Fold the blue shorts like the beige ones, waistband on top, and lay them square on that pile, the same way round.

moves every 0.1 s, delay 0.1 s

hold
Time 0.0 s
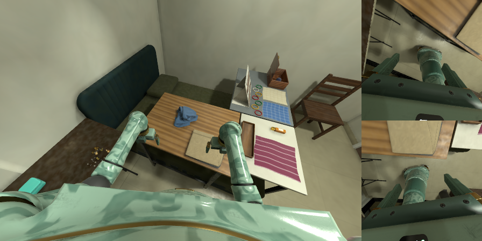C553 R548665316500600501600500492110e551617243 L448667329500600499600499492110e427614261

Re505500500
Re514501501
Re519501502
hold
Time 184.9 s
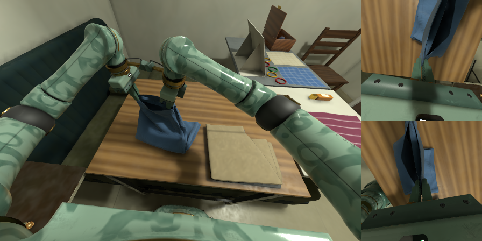C553 R485592334482597515525490596005e557561297 L450592345512599507475510404005e396567294

hold
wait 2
R502503503 L501503503
R503508506 L501507506
R503513510 L502513510500501500500
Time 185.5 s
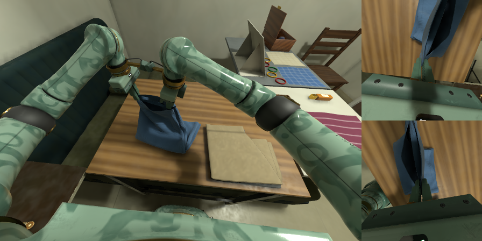C553 R485592334482597515525490596005e557562297 L451593345513599507475510404005e397568295

R503516512499500500500 L503516513
R504519514 L504518516500500500500
R505521516499501500500 L504519516
R506521516 L504521516500501501500
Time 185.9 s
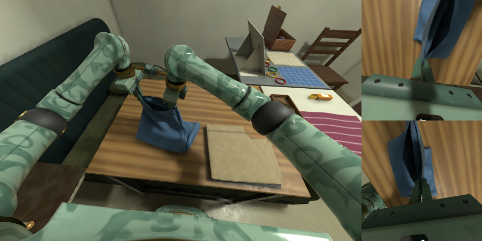C553 R486599339482597514525491596005e555565296 L452599351513599506475509404005e402572295

R505521515499500500500 L504521516
R505522515 L504521516499500500500
R505522515499501500500 L504521516e521511504
R505522515499501500500 L504521516500500501500
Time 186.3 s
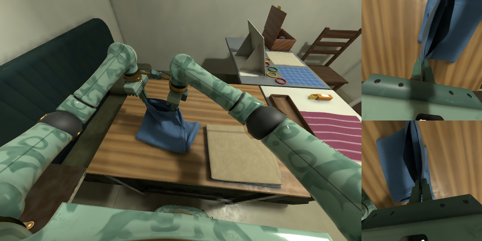C553 R488610347482598512525493596005e552569295 L454610358513599504474507404005e413578297

R505522516499500501500 L504521516500500501500
R505521515 L503520516499500501500
R505522515499500500500 L503521515
R504523514499500500500 L503522514500500501500
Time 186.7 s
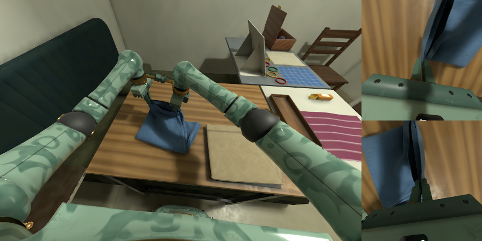C553 R490617353481598510526495596005e549570294 L456618364512599502474505404005e419578299

R504523513499500500500 L503522513500500501500
R504523510 L503521511
R503521508 L502520509
R502517506 L501516507
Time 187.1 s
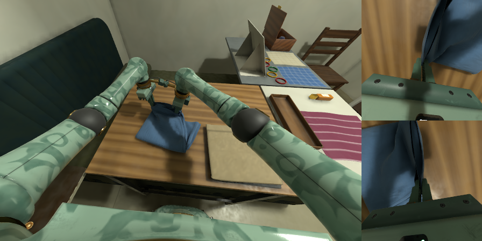C553 R491627358481598508526497597005e541569293 L457628369511599501474504404006e427577301

R502512504 L500512505
R502507503 L500506502
hold
hold
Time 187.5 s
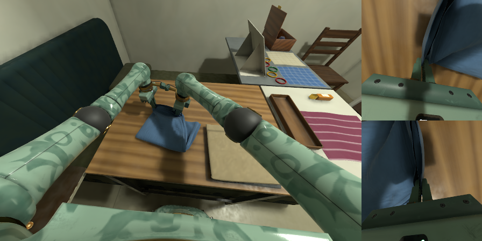C553 R492633361481598509526496597005e535567292 L458633372511599501474504404006e430576302

hold
hold
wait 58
R501501500501500500511 L500501501501500500511
R501503501501500500528 L500503502502500500527
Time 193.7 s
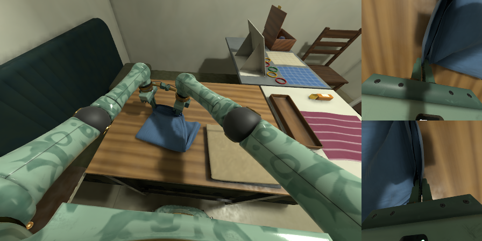C553 R492633361481598509526496597005e535567293 L458633372511599502474505404006e430576302

R500503501501500500500
R499500500
hold
hold
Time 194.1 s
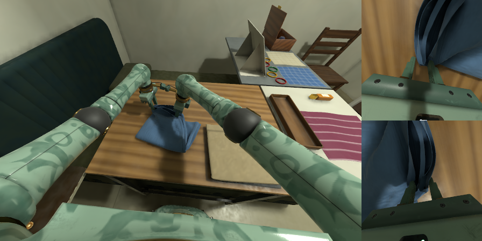C553 R492634361481598511526495596033e536568292 L458634372511599503474506404033e430576302

hold
hold
R501495504503500499503 L501495504503500499503
R502489508506500498509 L502489507505500498509
R502481509508500498500 L502481508507500498500
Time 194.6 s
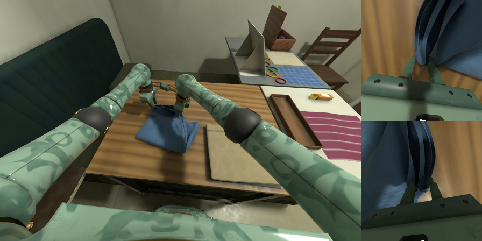C553 R492634362481598512526493596036e536568292 L458633373512599505474508404035e429577301

R501474507508500498508 L502474507508500498508
R501468504507500498500 L501468505508500498500
R501467501505500499505 L500467501505500498505
R503473493502501500500 L494473494501501497500
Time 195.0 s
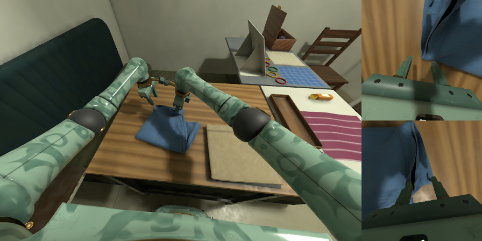C553 R493623365485596523525482595050e544568294 L459623376515598515474519405049e424577300

R506482483499501502505 L489482485498502497505
R510488472498500502500 L482488475496502497500
R514490463498500502504e540513495 L476490468496501497505
R516492457497500502500 L473492464496501497500
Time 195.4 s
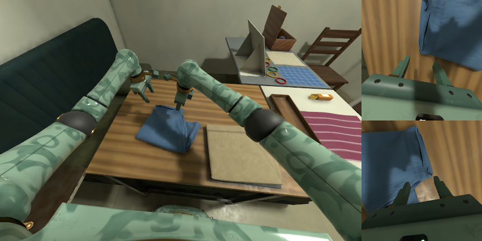C553 R496614356483596523526481595064e559572293 L453614369520597514473519405065e412580296

R515495455497500502504 L473495462496501497503
R514498457497501502500 L476498464496502497500
R512499461498501501503 L479499467497501498503
R511500463 L482500469
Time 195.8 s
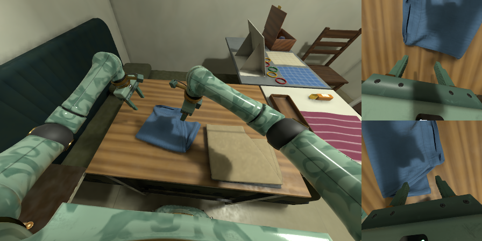C553 R502612340481596522528484595068e571576290 L443612356523597510473516405067e400582288

R511501463 L483501469498500500503
R510501463 L483502469e475502476
R510502463498499500505 L484502470
R509502465 L486502471
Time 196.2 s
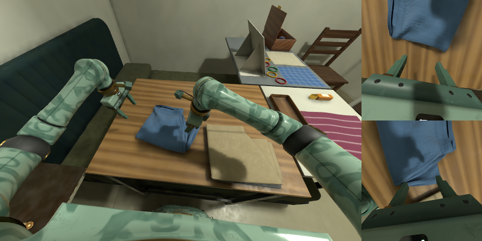C553 R506612325481596521528485595071e581578286 L436612343524597508473515405073e389582279

R508502468499500500500 L487502474500501500504
R506503473e510505492 L490502479
R504503480 L493502485499500500500
R502502490 L496501492
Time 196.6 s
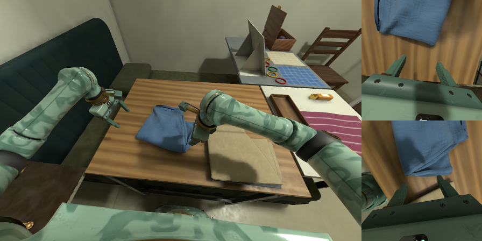C553 R510613312481596521528485595076e588579283 L430613332524597509472515405077e380581269

L499500497
R500500499
hold
R499499499 L501500499500500500497
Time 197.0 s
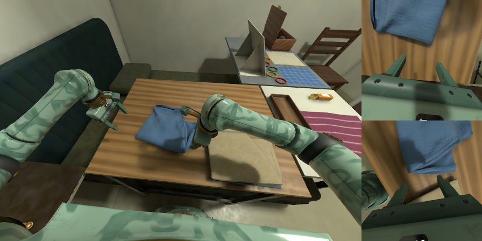C553 R511613309481596520528486595076e589579282 L429613330524597508472514405077e379581267

R493500499500500499500 L508500496
R485501498500500498493 L517501493501500501494
R477504497500499496500 L527504489502501503500e510509505
R472507497499499495488 L533508486502501503495e515513506
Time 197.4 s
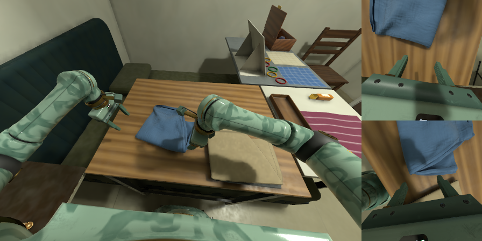C553 R507614308482596520527486595076e585579284 L433613328523597508472515405069e379581268

R474511497499499495500 L531512487502501504500
R479514497500500495495 L526514489502500504495
R487516497500500495500 L517516493502501503500
R493518498499499496497 L510519496501501503497
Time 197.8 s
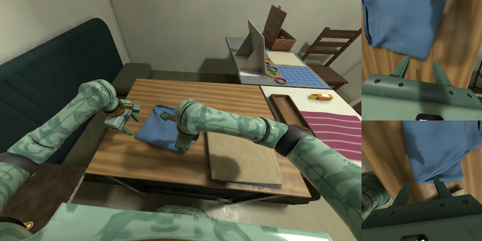C553 R497619307490598518525485596059e572579288 L446618323517598511470516406059e386587270

R497524499 L504524498
R499528500500500499500e497520488 L501528499
R500525499 L500525499
R500519499 L500519499e506512489
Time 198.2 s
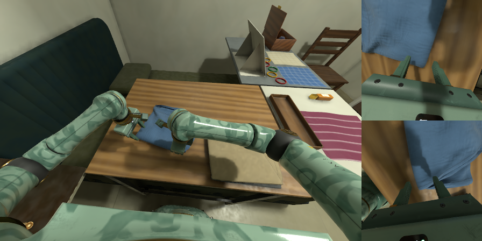C553 R495629307494598517524485596056e569584286 L448628322515598511469516406056e389592268

R500510500 L499510500501500500500
hold
hold
hold
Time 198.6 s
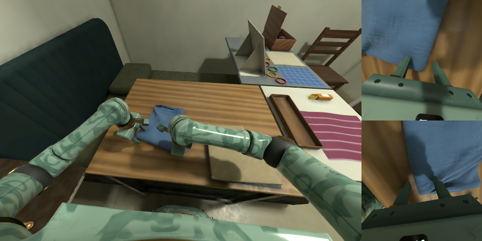C553 R495634307494598518524484596056e568588283 L448634322515598512469516406056e391596265

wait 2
R501505499 L500505500
R501510499 L500510500
R500512500 L501511499
R500510500500500500491 L500509500500500500491
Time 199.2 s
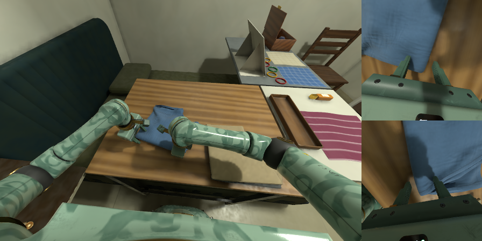C553 R495636307494598518524484596056e568589282 L448636322515598512469516406056e391596264

R500506501501500500500 L501506501501500500500
R501503503502500500490 L501502502502500499492
R501502504503500499500 L501501503502500499500
R501502504503500499490 L501501504503500499490
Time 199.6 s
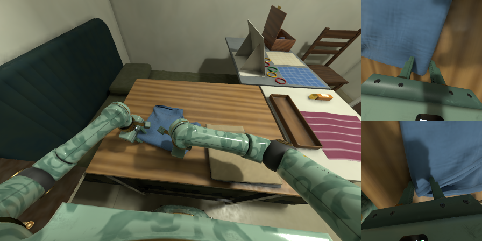C553 R495638308494598519524483596040e568590282 L448639323516598514469518407039e392598263

R501502506504500499490 L501501504504500499490
R501502504505500499492 L501500503504500499493
R501502505506501499500 L501501504504500498500
R501502504505501499490 L501501504505500498490
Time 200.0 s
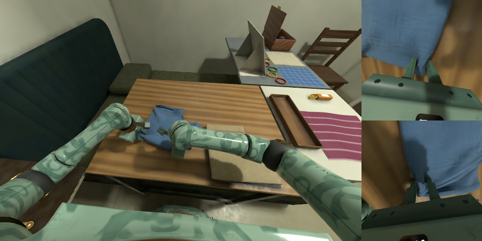C552 R495638309495597524523477595024e568590282 L449639324517597518469523408024e392598261

R502502505506500499490 L501501504506500498490
R502502505506500498492 L501502504506500499492
R502502504505500498500 L501501504505500499500
R502503504504500499500 L501503503503500499500
